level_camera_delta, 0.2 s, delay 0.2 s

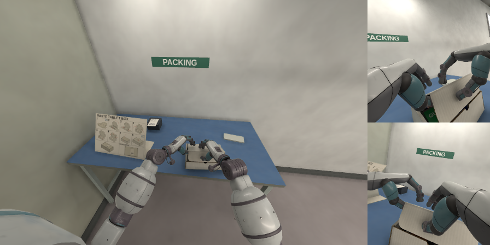R 116 602 521, -40 80 44, 0 -49 87, 46, tips 20 25 153, 29 92 154, 6 92 155. L 49 603 560, 66 70 27, -31 59 -75, 30, tips 21 -33 153, 30 -83 154, 6 -83 154. Base. Head 17 36. Camera 1552, 0 58 81, 100 0 0

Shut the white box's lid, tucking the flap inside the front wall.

R501489485491511501493t502506499i500500500m499500500 L501501498499499500501t506500500i500500500m500500500 B500500500
